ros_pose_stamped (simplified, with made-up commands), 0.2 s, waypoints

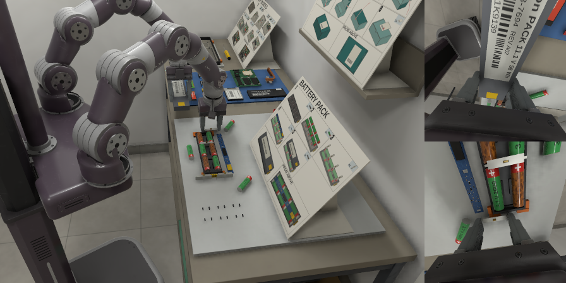R 506 -27 35, 6 12 -99, -90 43 0, 51. L 472 133 87, -15 -31 -94, 90 -43 0, 59. Base. Camera -123 -879 781, 48 63 -61, 82 -58 4
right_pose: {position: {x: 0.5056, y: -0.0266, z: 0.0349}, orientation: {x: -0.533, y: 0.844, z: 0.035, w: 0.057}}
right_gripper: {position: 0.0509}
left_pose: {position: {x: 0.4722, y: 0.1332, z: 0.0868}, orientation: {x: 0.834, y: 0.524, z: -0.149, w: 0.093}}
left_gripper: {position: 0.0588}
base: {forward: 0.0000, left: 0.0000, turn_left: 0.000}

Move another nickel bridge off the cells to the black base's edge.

right_pose: {position: {x: 0.5049, y: -0.0269, z: 0.0350}, orientation: {x: -0.533, y: 0.844, z: 0.035, w: 0.052}}
right_gripper: {position: 0.0659}
left_pose: {position: {x: 0.4724, y: 0.1328, z: 0.0869}, orientation: {x: 0.834, y: 0.524, z: -0.148, w: 0.092}}
left_gripper: {position: 0.0488}
